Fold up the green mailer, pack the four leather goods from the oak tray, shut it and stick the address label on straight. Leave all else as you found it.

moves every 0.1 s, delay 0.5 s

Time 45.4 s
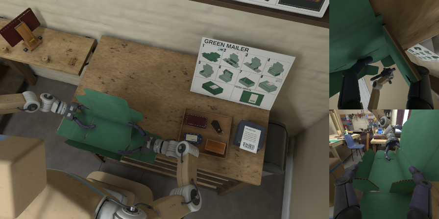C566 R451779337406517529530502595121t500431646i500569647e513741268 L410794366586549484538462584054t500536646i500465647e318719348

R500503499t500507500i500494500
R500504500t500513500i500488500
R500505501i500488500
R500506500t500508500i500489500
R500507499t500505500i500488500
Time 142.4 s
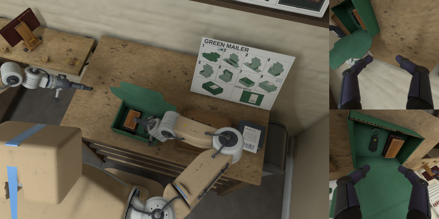C566 R480763351465577554408461496066t500458646i500541647e553693291 L409759396570568520435550557054t500536646i500465647e317708347

hold
hold
hold
R500499499
hold
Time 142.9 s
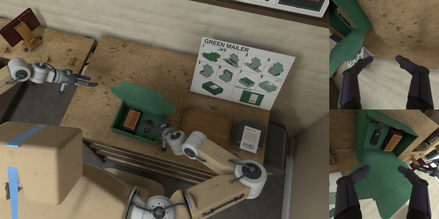C566 R485761349458568560411457488066t500458646i500541647e560695277 L410761401570568522438543565054t500536646i500465647e320709349

hold
B498497500
B494487500
B488474500
B483465500
B481461500
B482462500
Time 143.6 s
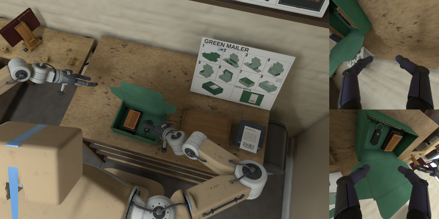C566 R485761349458568560411457488066t500458646i500541647e560696277 L411761401570568522437544565054t500536646i500465647e320709349

B486471500
B492484500
hold
hold
hold
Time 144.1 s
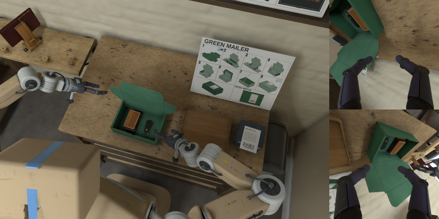C566 R502761334458568560411456487066t500458646i500541647e574696264 L427760386570568522437543565054t500536646i500465647e334709336

hold
hold
hold
hold
hold
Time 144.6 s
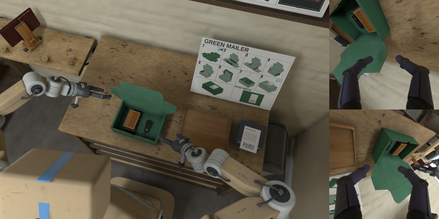C566 R503761334458568560411457487066t500458646i500541647e577696261 L428761385570568522437544565054t500536646i500465647e338709333

hold
hold
R505495517t500505500i500495500 L503492504
R510492536 L507486508
R513490545t500505500i500495500 L511486508
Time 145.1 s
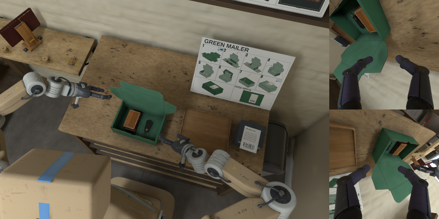C566 R503761333458568560411457488066t500458646i500541647e577696261 L428761385570568522437543565054t500536646i500465647e338709333

R513490545t500503500i500495500 L512490505
R511490542t500510499i500486498 L515493501
R506491537t500501500i500499500e487493523 L517496498
R495494530t500498500 L518497497500500500500
R484496523i500506501 L517498497
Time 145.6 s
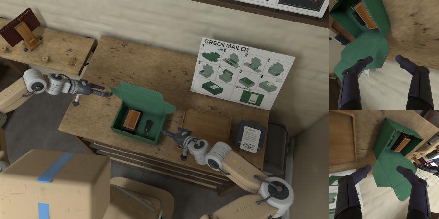C566 R507758348458568560411456487056t500464646i500537647e575694267 L431757388570568522437544565054t500536646i500465647e340707336

R476498518 L516499497
R475498513500502500500 L515498496499498500500
R481499505495511503500 L510499495494489501500
R490499497490520506500 L505499492489480501500
R494499493488525508500 L501500490485475500500
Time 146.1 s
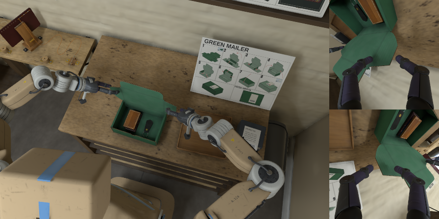C566 R506756365458568559411456487052t500465646i500534647e568692279 L440756388570568522437544565054t500536646i500465647e347707339

R494500492488525510500e489498511 L501500489484475499500
R494501493488525514500 L502501490482475496500
R493502493489525517500i500501500 L502502490482476492500
R491503494492524518500 L504503489482477490500t500499500i500499500
R489503494494522519500t500500501i500502500 L506503489484478488500
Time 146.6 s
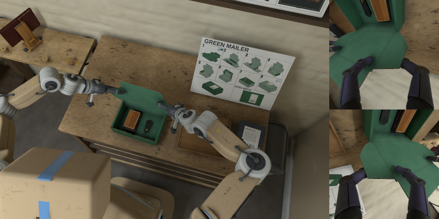C566 R499756367467572560414450513054t500464646i500535647e562692286 L443756386563572528424550542054t500536646i500465647e351709340

R487504496498520520500 L509503489487480485500
R485504498503519521500 L512504489490481481500
R484505500509517522500t500499500e503535485 L514505490495483477500
R485505501513515520500i500503501e503539481 L513505492499486476500
R492503500511509512500 L507503495501491484500t500501500
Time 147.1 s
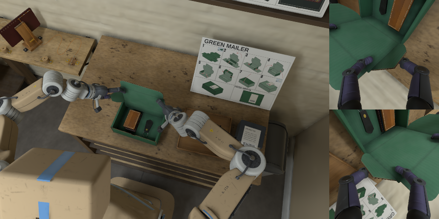C566 R495757364470573562450433555052t500465646i500534646e559696288 L445757381561572532427567487052t500535646i500466646e353713339

R498500499504503504500 L502500498502497495500
R506496499495493492500i500499500 L496496502501507510500
R513493498488486482500 L490493505501514522500
R518492498489481476500 L485491509505519525500
R519492499495478475500 L485492510511522523500e512464524
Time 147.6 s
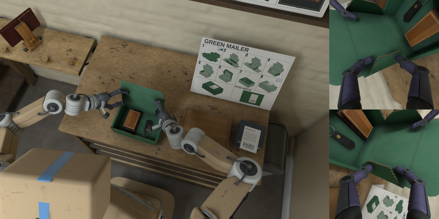C566 R488759365468554578485416552056t500464646i500536647e561711281 L450759378573554543457584467054t500536646i500465646e347727328

R516493499502476476500t500502500 L488493508516525519500
R513491499506474476500e501477504 L490491507519526516500
R509487500507478481500t500501500e500478503 L493487505516522511500
R507482500506483485500e500480502 L494482504513516508500
R508478496503491491500 L492478502508509505500
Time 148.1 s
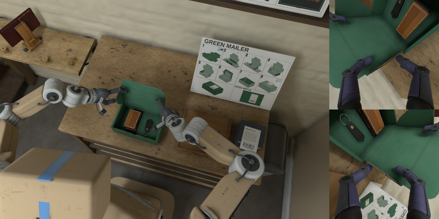C566 R495757364470573562444434550055t500463646i500536647e560698287 L445757381562572531425566494055t500536646i500465647e352714338

R512476493 L487475501
R523481487 L476480502
R529488482 L466489502
R515487473 L467500485
R493483467500500501500 L475509467
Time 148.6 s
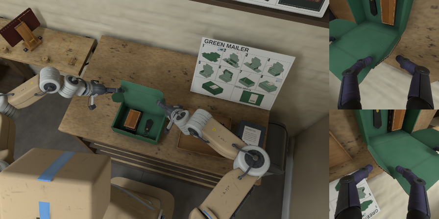C566 R500751364472575560418449525054t500465646i500536647e561688287 L441751384559575530420551530055t500536646i500465646e351706341

R481482469500501503500 L482514459498500498500
R477485477500503505500 L491516460496500496500
R475488491500507510500 L507520469492500492500
R472491504500510515500e491501512 L523524478488500487500
R471493512500512519500e491509513 L535527484485500484500
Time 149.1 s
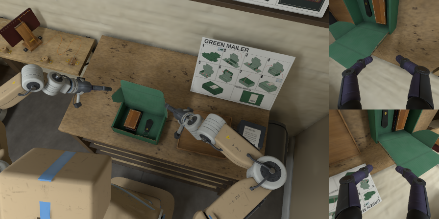C566 R506742352471575560418448525054t500465646i500535647e569683278 L426748377559575531420551531055t500536646i500465647e338703335

R471493515500512520500e490514512 L538527486484500482500
R471493516501513520500e489516514 L537526486485500483500
R470493516501513519500e485518515 L532524488488499485500
R470494515501513519500e485522515 L521521491492499490500
R470493516501513520500e484521514 L510518496
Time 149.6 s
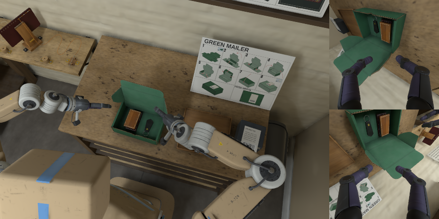C566 R493737351466568565434434534054t500465646i500535647e566683281 L433759365570568519429567521055t500536646i500465646e334713329

R470495516501513521500e482522513 L503518498499500498500
R471493518502512520500e480522512 L501514499
R477496524502510515500e478519512 L500508498
R485498527501506509500e481515510 L499505498
R492499520e489510506 Lt500505501
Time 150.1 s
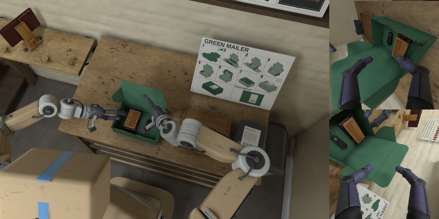C566 R478734361460555574470416545054t500465646i500535647e559692289 L446771359583555508445583506055t500536646i500465647e341725326

Re496504502 Lt500507501
Lt500509501
Lt500510501
Lt500511502
Lt500512502
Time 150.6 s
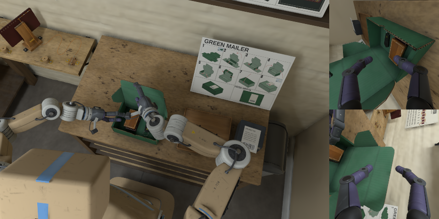C566 R467733373460545580496412547054t500465646i500535647e549700295 L446775360584554508445583506048t500530645i500465646e341727325

R503500504
R506501514 Lt500512501
R507505518 Lt500512501
R506509514
R504514507 Lt500513500
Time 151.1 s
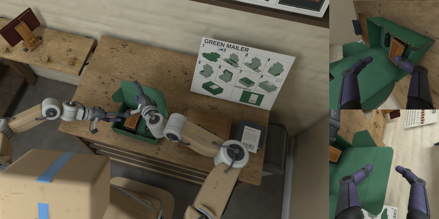C566 R467733373460544580496412546054t500465646i500535647e549700295 L447774360583554508445583506051t500532646i500465646e341727325

R502517502e499509498 Lt500513500
R500517498504499498500e500509497 Lt500513500
R500512495509497493500 Lt500513500
R502507493514494487500
R502503492518492484500
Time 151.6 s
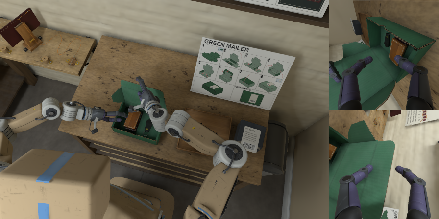C566 R470737380460544580496412547054t500465646i500535647e548702295 L447774360583555508445583506052t500534646i500465646e341727325

R502503492520492483500
R502503492520492483500
R502504492520491484500i500497499
R502505493520491484500e501507497
R502507493521491483500t500498499i500497499
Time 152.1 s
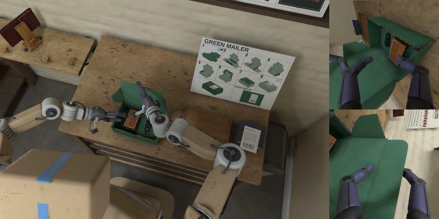C566 R470743378460536584479407530056t500464646i500537647e550706293 L447774360583555508445583506054t500535646i500465646e342726325

R502508493521491483500t500497500 L499505498
R502512493520492485500t500495501i500497500 Lt500513500
R502517493519493486500t500494501
R502520494514498484500t500492501
R502521495509504481500t500490501i500495499 Lt500512501
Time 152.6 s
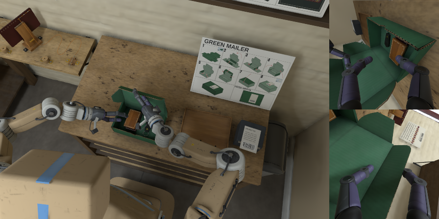C566 R470745374455520587451413494052t500468645i500536646e551710291 L447774360583555508445583506054t500535646i500465646e342727326

R503517497504507483500t500490502i500494499e490506503
Rt500489502i500493499e494501503
R501497501499499503500i500493499
R499485503495495515500i500493499
R499478505489496521500t500503500i500495499
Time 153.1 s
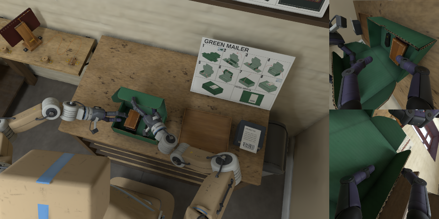C566 R471753371455511588427438471053t500468645i500538647e547718289 L447774360583555508445583506055t500536646i500465647e342727326

R499476507483502521500t500512498i500490498
R501479506480507519500t500518496i500482496e508481504
R501483502481508517500t500499500i500503501e506482504 Lt500511500
R503486494486506512500i500509502
R505488485493503506500
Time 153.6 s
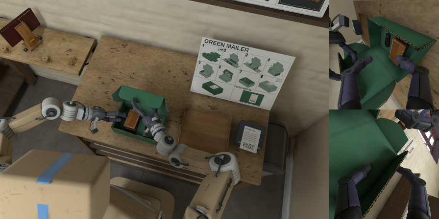C566 R471750372452511587437427474058t500460647i500534646e549716289 L447774360583555508445583506055t500536646i500465646e342726326

R510490472 L496500499
R517493459499500500500 L491492501
R523496455496500501500 L487484503499500500500t500510500
R526498461489500503500e531481474 L486478505t500505500
R526499471482500506500e529462480 L486478506497498501500t500495500
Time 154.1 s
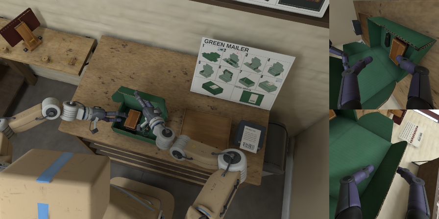C566 R472742371457522587457410502052t500465646i500534647e553709289 L447774360583555508445583506055t500536646i500465646e342726326

R527501479476500508500e524451484 L485482508493496502500t500491500
R529502484472500509500e520448484 L483485509488494504500t500491500
R531503486470501509500e514453485 L481488511483493506500
R530503486469501508500 L481489512480492507500
R530502486469501508500 L481490512480491507500
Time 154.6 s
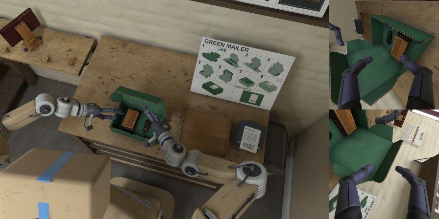C566 R484741351455535582463409519054t500464646i500535647e568702277 L440766363582556508444583502062t500543646i500465646e337722326

R530502488469501509500 L481491512479491508500
R531503490469501509500 L480491513478490509500
R527506495472501508500 L483491515479491508500
R522507504476501507500 L487490517481492507500e524475523
R515509517483500505500 L496491520485493506500e529472524
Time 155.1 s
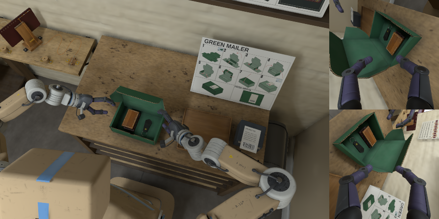C566 R498743344448561560477422558054t500464646i500535647e575682268 L431761368576565501438573472055t500536646i500465646e337714331

R507512530491500502500 L505492522490495505500e535473522
R502516542496500501500 L516493525495498503500e545473521
R499519550 L526493530e560471520
R498515542 L524493527e559475514
R499507521 L512494514e535486506
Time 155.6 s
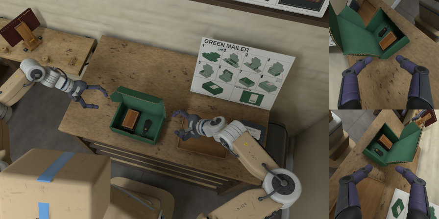C566 R510747344439573531487452587054t500464646i500535647e573678271 L424757377568572488437549440055t500536646i500465646e347703340

Le513496502
hold
hold
hold
hold
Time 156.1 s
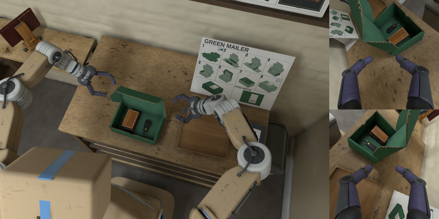C566 R511755364438573527488456589054t500464646i500535647e560683288 L434755390566573485436544437055t500536646i500465646e370691348

R500500499 L500500496
R499499499
hold
hold
hold
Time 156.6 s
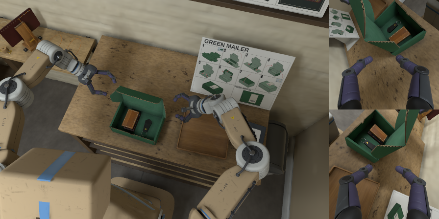C566 R511755364438574528488456589054t500464646i500535647e560683288 L433755390566573485436545437055t500536646i500465647e370691348

R486500502504500499500 L513501492504501498500
R472501505507500499500 L525502487508502496500
R467501505508500499500e492505507 L526502486509501495500
R472500504508500499500e493502507 L521500488508501495500
R476500503508499499500e493504506 L516501488509502495500
R480501502508499499500 L511502487510503494500t500499499
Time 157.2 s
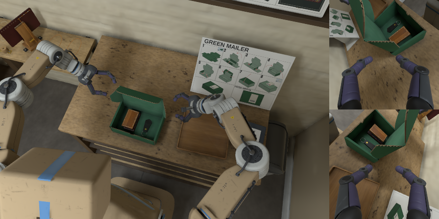C566 R510755364439573529488455589054t500464646i500535647e560683289 L434755390566573486437545437055t500536646i500465647e368693348

R485502497511498499500 L504503485512504492500
R489503491514496499500t500501500 L498505483515505491500
R492504485517495498500 L495505481517505490500
R494505483518494498500 L494506481517506490500i500501500
R495506483518495498500 L494508482516506491500
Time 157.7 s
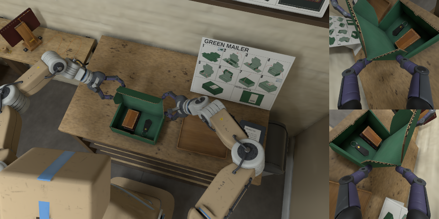C566 R496756368440570538486444581055t500464646i500535647e557685291 L445757384572569495439559448055t500536646i500465646e359702345

R495508483519495497500 L495510482517506492500t500500501
R494510482518495496500 L496513481517505494500
R494511482517495496500e505516491 L496514481516504496500t500496500i500508499
R494512483515495495500e502515494 L496516483513504498500t500493499i500513498
R494515484513496493500 L497518484512503500500
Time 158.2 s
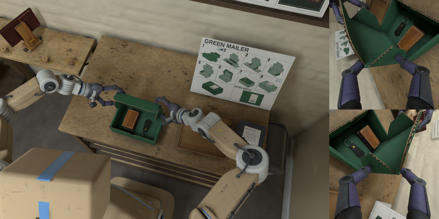C566 R491759362439560552476423560054t500464646i500535647e564691284 L443760376583556506447581475056t500536645i500463647e343712335

R494516486510497493500 L498518488509502501500t500495499i500509499
R494516488508497494500 L499518490507502501500t500497500i500504500
R495515490507498494500 L499517492506501501500t500499500i500501500
R495513491506499495500 L499515493505501501500t500501500i500500501
R497508494503499497500 L500509495t500502500i500499500
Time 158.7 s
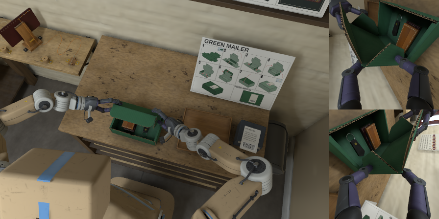C566 R488764355439550562465413536054t500465646i500535647e566700279 L441766369587548512451587499049t500532646i500467646e336718327

R499502497501500499500 L500503498501500501500
Lt500504501
hold
Li500501500
Lt500505501
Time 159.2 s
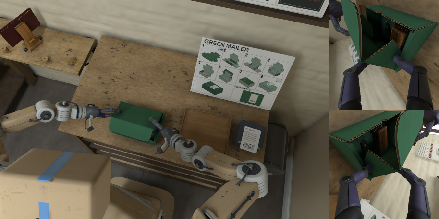C566 R485772350442548566454414523054t500464646i500535647e565706279 L441774365586548516450586511043t500529645i500468646e335722325

hold
R499498499
Rt500499500
hold
Li500500501
hold
R503493494i500495500 L500502498
R508484487 L501503498i500501500
R511475481500501500500i500495500 L501503498
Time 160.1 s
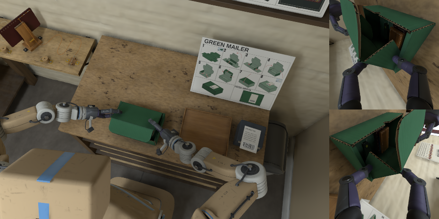C566 R485772350443549566454414523055t500464646i500535647e565706279 L441774365586548517450586511044t500528645i500467646e335722325

R509470479498503500500t500501500i500499500 L501504498
R503465478496506501500t500510498i500487497e512477489
R494461479494511503500t500505500i500497500e504475500
R483464484492514503500t500504500e495476515
R472472490492513502500t500505500i500495499e479477534
R462483499494512502500t500515496i500479493e462478551 L500503498
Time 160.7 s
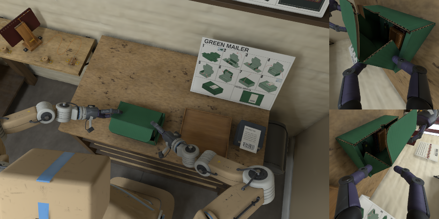C566 R489763343444549567454415525050t500463646i500530647e571700272 L441775365586548517450586511044t500527644i500466647e335722325

R453494508496511502500t500501500i500502500e440476562
R449501512496510502500
R450504512497509502500
R463509507498507502500
R479518502500504502500e470514512
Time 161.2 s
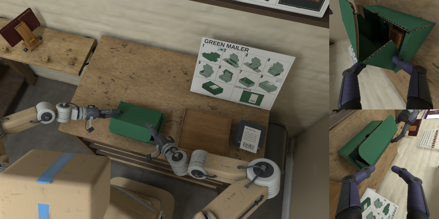C566 R479749337456555571465417543026t500476645i500518644e565689283 L441775365586548517450586511044t500526644i500465647e335722325

R494524500501502502500e491517503
R499523501502501502500
R498520505503500502500
R496518509504500502500e493515501
R495515512504500502500t500497501e494519500
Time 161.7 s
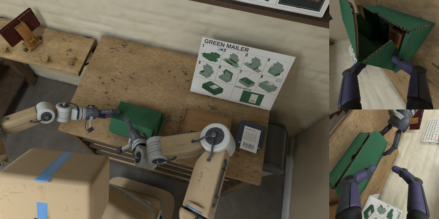C566 R457755343464556574475417550038t500472646i500527646e535685304 L441775365586548517450586511044t500526644i500465647e336722325

R495512513t500497502e498521498 Lt500512502i500498500
R496509514503500501500t500496502e500519497 Lt500514502
R497507513e500516497 Lt500516503
R497507511499500499500t500498501e503515496 Lt500517503
R498507509495500498500e505515495 Lt500518503
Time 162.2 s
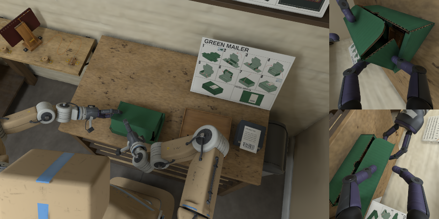C566 R456764346463552577478415547036t500474645i500527646e532694305 L441775365586548517450586512042t500526644i500467647e336722325

R499509508491500496500t500501500 Lt500519502
R500511509488500494500 L500505497t500520502
R500511508486500492500t500502500 Lt500521501
R500512507484500491500t500504499i500496500 Lt500522501
R500509504487500493500t500508498i500490498 Lt500523501
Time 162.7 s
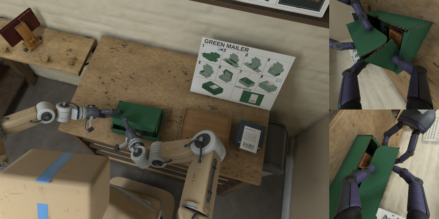C566 R453768351463554576477416548041t500470647i500528646e533702303 L441774365586548517450586512047t500528645i500465647e336722325

R501505502493500496500t500507498i500490498 Lt500524501
Lt500525501
R503502501499500499500i500491499 Lt500526501
Lt500526501
Lt500527500
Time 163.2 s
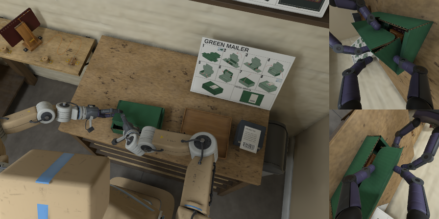C566 R452774353470574561468432566043t500470646i500529646e527704304 L441774365586548517450586512049t500530645i500465647e336722325

Lt500527500
R503501499497502498500 Lt500528500
R503500496493506497500
R504500493490509496500
R504499491489510495500 Lt500528500
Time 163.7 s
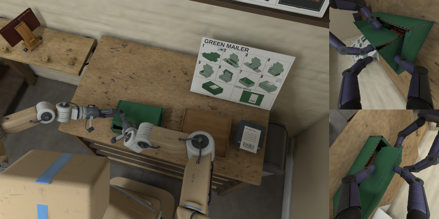C566 R452774353471575559468434567041t500470646i500529646e526704304 L441774365586548517450586512051t500532645i500465647e336722325

R505499490489510495500t500503499i500488497
R505498489488511495500
R504499490490509496500t500502500i500489498 L497505498
Rt500497501i500499500 L495499498t500529499
R502504495 L489494499t500528499
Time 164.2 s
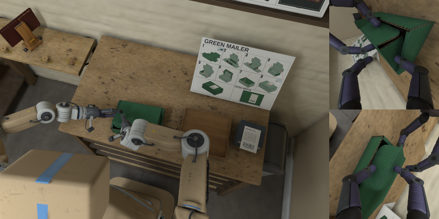C566 R452774351480582553473443577040t500473645i500530647e520703306 L441774365586547517450586512051t500533645i500465647e336722325

R502510495499500499500i500498500 L480491501
R501514494i500495500e498504499 L477490504497499502500t500519499
R501516494i500492500e499507498 L482491505495498504500t500512499
R502516495i500488499e500508498 L487492507491496507500t500505500
R502514496i500489498 L493492507487495510500t500499500
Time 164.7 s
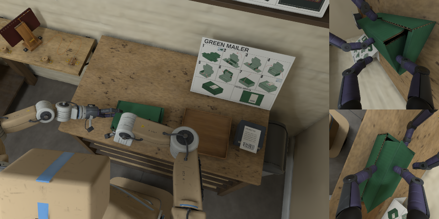C566 R454774348489589545480453586041t500474645i500531647e512702307 L440772365586548516450586512059t500541646i500465647e334720325

R502512496i500491498 L496491508485494512500t500488501
R502510497 L498490507484494513500t500483500e517482522
R501506498i500494499 L499492506485494512500t500486500
R501503498 L499493506485494512500
Ri500496500 L499496504488496509500
